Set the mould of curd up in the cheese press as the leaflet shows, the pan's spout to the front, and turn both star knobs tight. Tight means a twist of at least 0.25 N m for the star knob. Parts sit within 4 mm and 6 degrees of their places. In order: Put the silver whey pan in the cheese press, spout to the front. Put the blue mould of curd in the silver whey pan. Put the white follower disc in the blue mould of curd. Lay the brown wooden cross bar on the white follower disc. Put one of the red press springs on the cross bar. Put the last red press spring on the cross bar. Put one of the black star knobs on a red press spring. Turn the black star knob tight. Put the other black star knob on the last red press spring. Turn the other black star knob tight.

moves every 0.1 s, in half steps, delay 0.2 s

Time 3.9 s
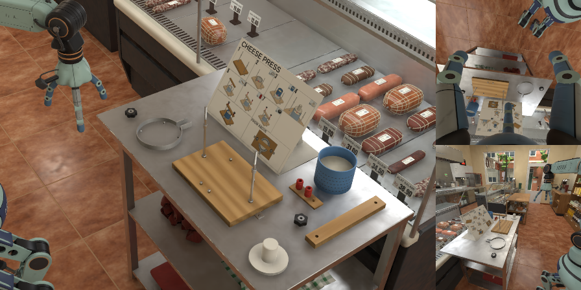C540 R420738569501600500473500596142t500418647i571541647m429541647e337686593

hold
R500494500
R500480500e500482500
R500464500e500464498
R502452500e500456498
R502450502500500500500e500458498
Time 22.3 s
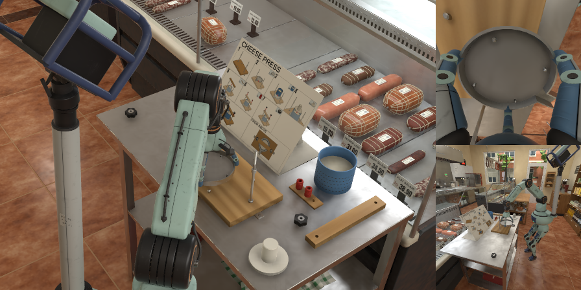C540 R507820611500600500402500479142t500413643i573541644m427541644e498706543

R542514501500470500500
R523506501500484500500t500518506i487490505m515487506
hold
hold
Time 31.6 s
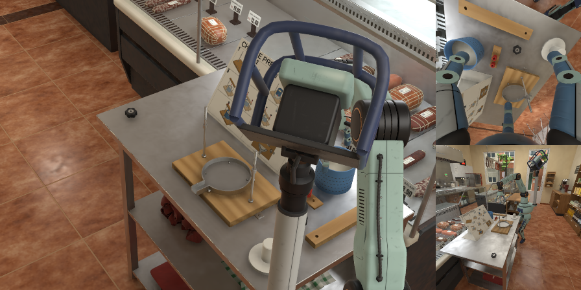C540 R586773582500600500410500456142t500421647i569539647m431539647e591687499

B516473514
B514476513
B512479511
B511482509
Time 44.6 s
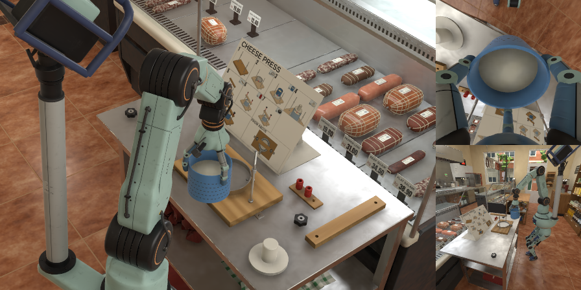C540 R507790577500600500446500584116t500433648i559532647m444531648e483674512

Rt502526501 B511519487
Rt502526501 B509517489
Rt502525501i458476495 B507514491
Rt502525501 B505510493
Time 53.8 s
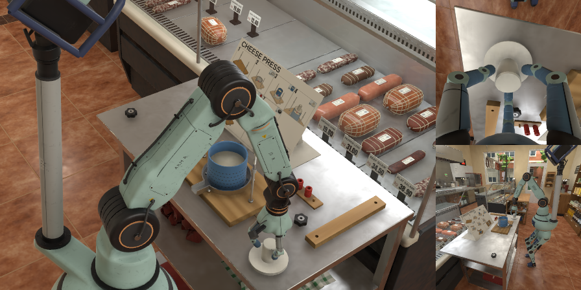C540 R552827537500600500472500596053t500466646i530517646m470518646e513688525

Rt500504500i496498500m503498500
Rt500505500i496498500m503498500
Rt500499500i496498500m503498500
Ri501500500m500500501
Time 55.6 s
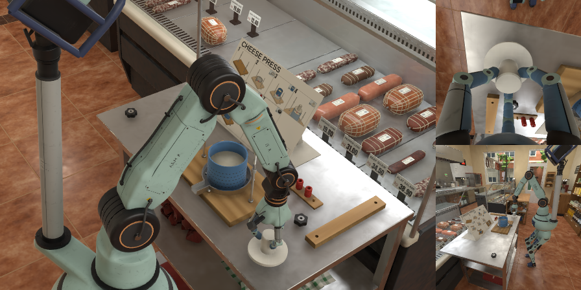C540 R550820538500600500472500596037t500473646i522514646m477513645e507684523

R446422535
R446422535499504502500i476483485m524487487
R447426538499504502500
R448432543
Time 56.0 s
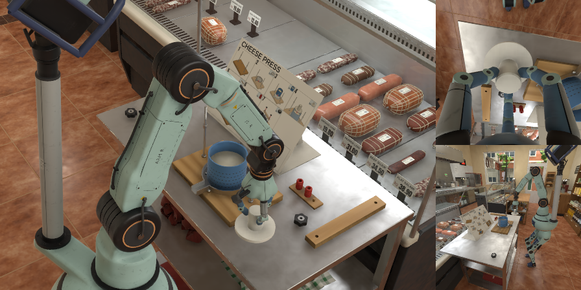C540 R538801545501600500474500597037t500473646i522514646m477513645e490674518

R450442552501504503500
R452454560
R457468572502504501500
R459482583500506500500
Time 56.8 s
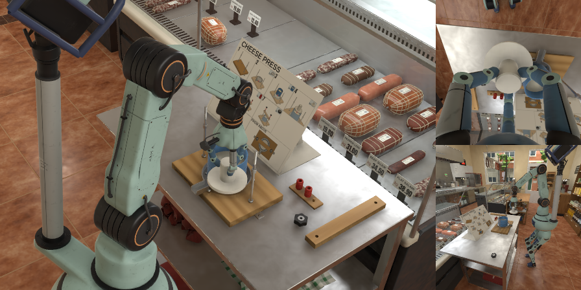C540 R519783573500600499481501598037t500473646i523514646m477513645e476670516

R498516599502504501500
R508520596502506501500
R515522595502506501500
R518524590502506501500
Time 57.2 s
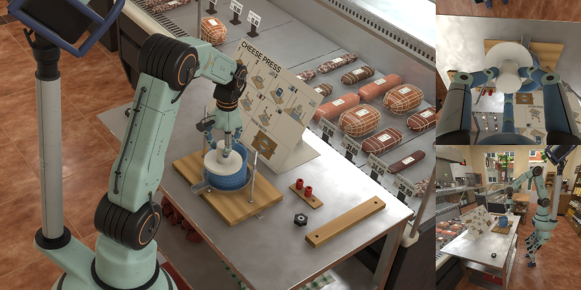C540 R517786594500600499485501599037t500473646i523514646m477513645e481676530

R516520570503504499500
R512514549503502499500i476483486m524488488
R508506526
R502502508
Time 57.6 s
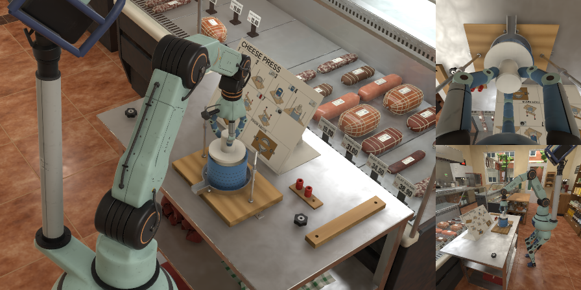C540 R520790612499600499488501599037t500473646i523514646m477513645e487684544

hold
hold
R501508498
R500518496
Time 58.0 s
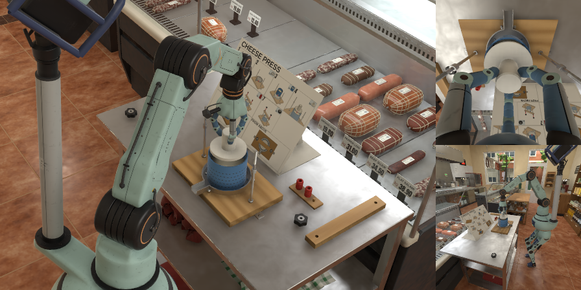C540 R521791614499600500489500599037t500473646i523514646m478514645e488686546

R499520497
R498516499502500501500
R500516500
R501520498
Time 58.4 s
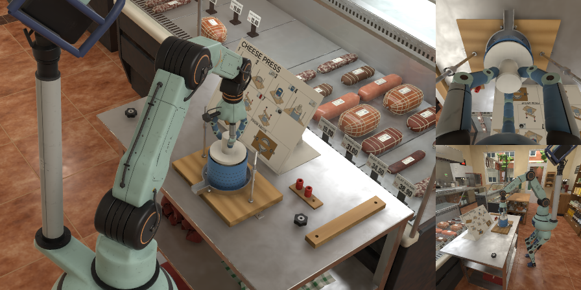C540 R521795613499600500489500599037t500473646i523514646m478514645e488687547

R500526500
R500530500
R500532500
R500528500
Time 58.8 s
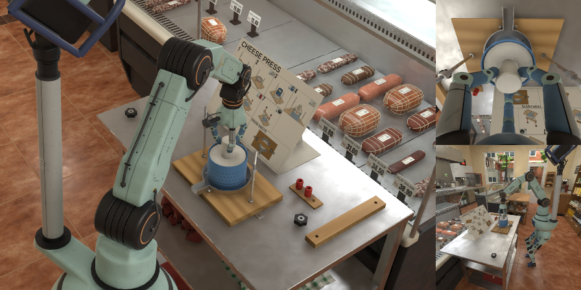C540 R521800613499600501489499599037t500473646i523514646m478514645e489688548

R498516499
hold
R500500500
hold
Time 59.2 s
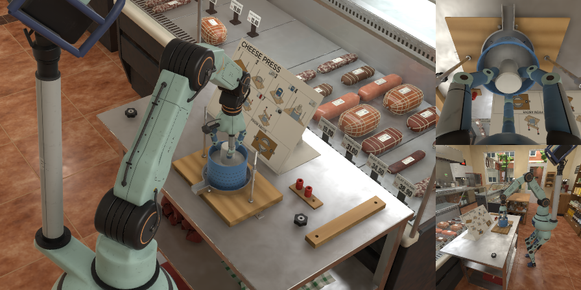C540 R521805613499600501489499599037t500473646i523514646m478514645e490691551

Rt500516494i480487490m518490492
Rt500505499i493495498m506496498
Rt500499500i501500500m499500500
Rt500497500i503501500m498502500
Rt500495500i504502500m496503500
Rt500494500i505503500m494503500
hold
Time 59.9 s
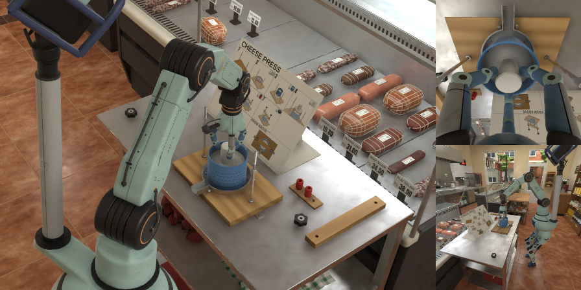C540 R521805613499600501489499599043t500470646i526515646m476515646e490691551

Rt500498500
hold
hold
R500476500t500498500i502501500m498501500
R501454498
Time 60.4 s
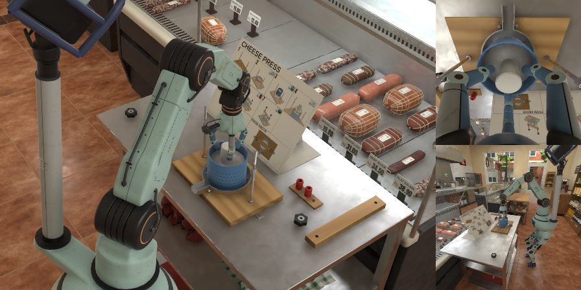C540 R521805613499600501489499599053t500465646i530517647m470518646e490691551

R507442497500498500500
R520448494500494500500t500494500i506503500m494503500
R555476491500480500500t500484500i514508500m486508500
R586506489498466499500
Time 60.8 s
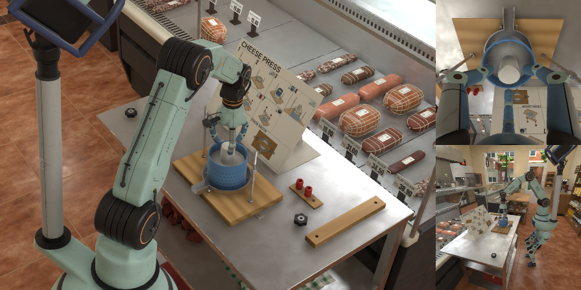C540 R521798613499600501488499599057t500464646i531518647m469519646e489687547

R602520487498458499500m491505500
R604522486500456500500
R602522487500456500500
R603522485500456500500
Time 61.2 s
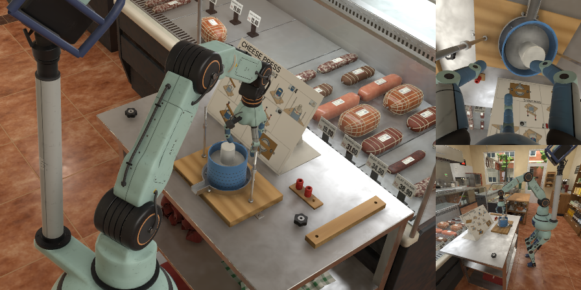C540 R538795610499600500466500594086t500448646i544526647m456526646e496691547

R604522486501456498500
R604522486501458498500
R602522487501458498500
R602524482501456498500
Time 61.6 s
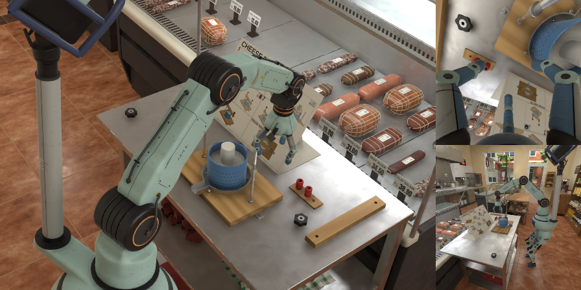C540 R560800607499600500437499578088t500448646i545526647m455526646e508700550

R598526477501456498500
R593526470501456498500
R585528460501458498500
R577532450501458498500
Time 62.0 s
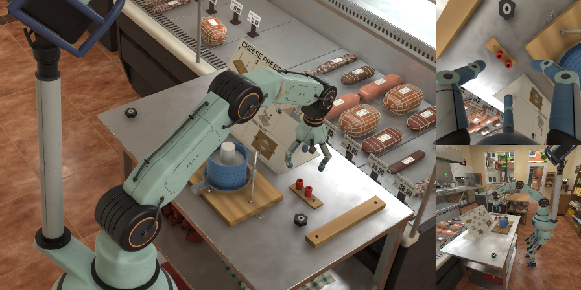C540 R582805602499600500415499553088t500448646i545526647m455526646e520713550

R570536437501456498500
R566538430501456498500
R561540427500458500500
R554538430500460500500
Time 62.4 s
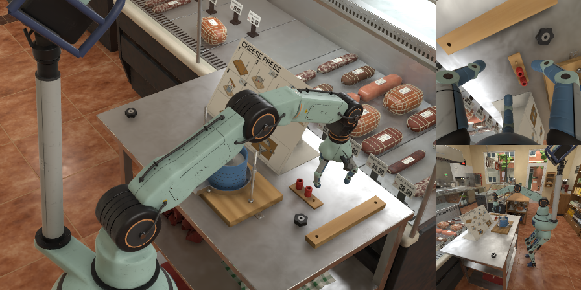C540 R599812591499600500403499523088t500448646i545526647m455526646e530723546

R543528444501468498500
R529520459501478498500
R515510479
R506504494498496499500
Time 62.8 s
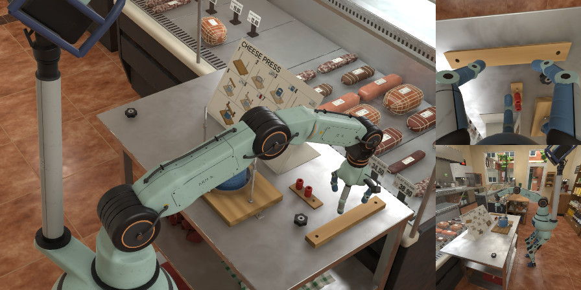C540 R611819577499600500400499494088t500448646i545526647m455526646e538730540

hold
R499500502
R500504500
R504522498
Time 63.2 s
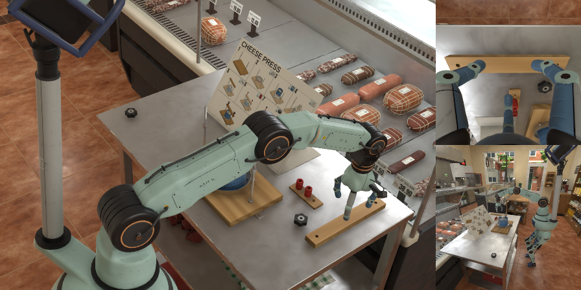C540 R613821574500600500401500489088t500448646i545526647m455526646e539731538

R507542497
R504554498
R500558500
R500554500
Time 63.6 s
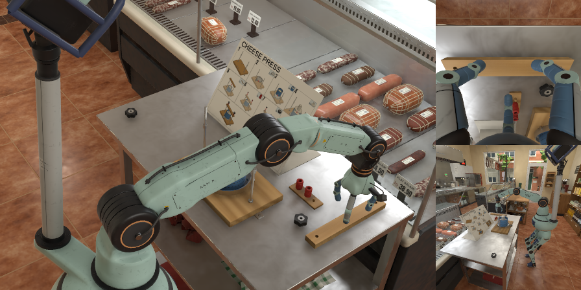C540 R614825574500600500401500489088t500448646i545526647m455526646e540735539

R500544500
R500528500
hold
hold
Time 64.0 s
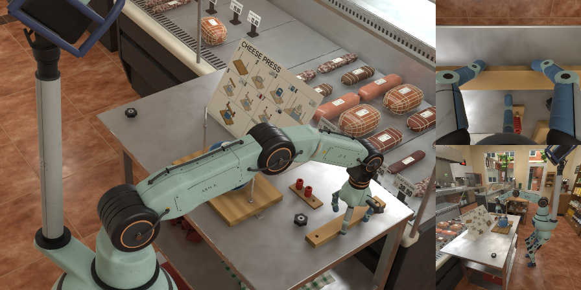C540 R614837574500600499401500489088t500448646i545526647m455526646e541742539

hold
Rt500506500i495497500m505497500
Rt500512500i490494500m511494500
Rt500512500i490494500m511494500
Rt500499500i490494500m510494500
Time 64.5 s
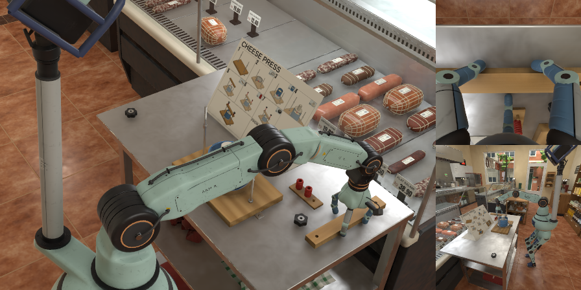C540 R614838574500600500401500489087t500449646i545526647m456526646e542742539

Ri489494500m510494500
Rt500502500i498499500m501499500
Rt500510499i496499498m503498499
Rt500513498i492497497m508496497
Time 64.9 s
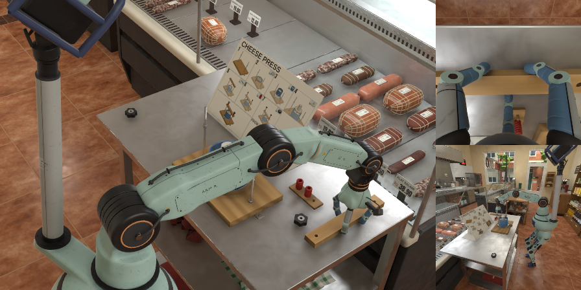C540 R614838574500600500401500489065t500454646i534519647m467519646e542742539

Rt500509498i491496497m509495497
Rt500508499i490496498m511494497
Rm512493497
Ri492499499
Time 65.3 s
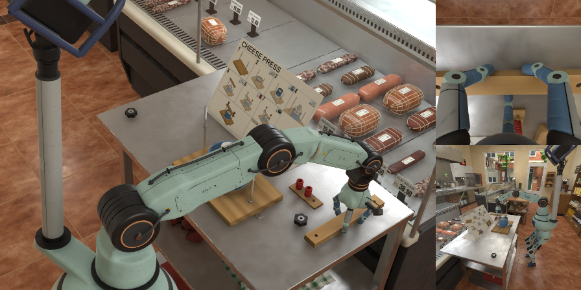C540 R614838574500600500401500489057t500463645i531516645m468519646e542742539

Ri493501499m511493498
hold
Rm511493497
R500496500
R500478500
R495456504500504500500i492502499m511492497
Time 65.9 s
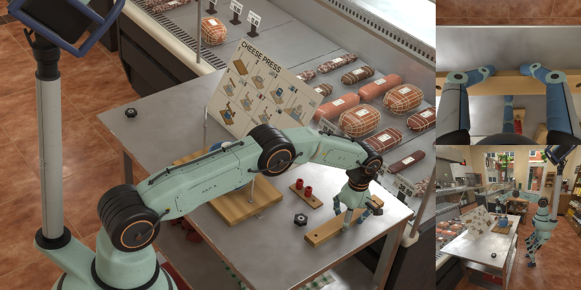C540 R614838574500600500401500489054t500465646i529514645m467519647e542742539

R484444518500518500500
R471438536500536500500
R459436552500552500500t500505499i494498498m512493497
R451436562500560500500
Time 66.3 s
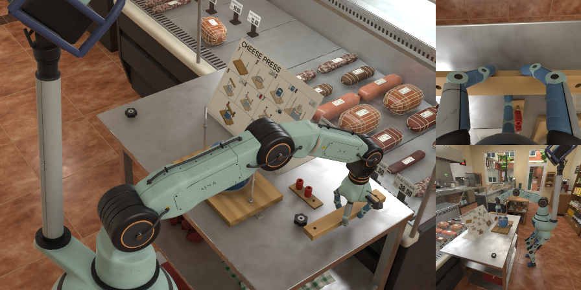C540 R612830575500600500400500495054t500465646i529515646m467519647e540737540

R446434566500564500500
R447434564500564500500
R444434562500564500500
R439436559499560502500
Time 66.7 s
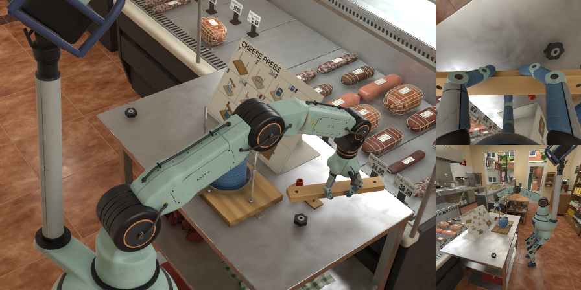C540 R602817588500600500407500537053t500466646i529514645m467519647e532726545

R433436553501556503500
R430438546502550501500
R426438542500546500500i493501499
R423438535499542502500
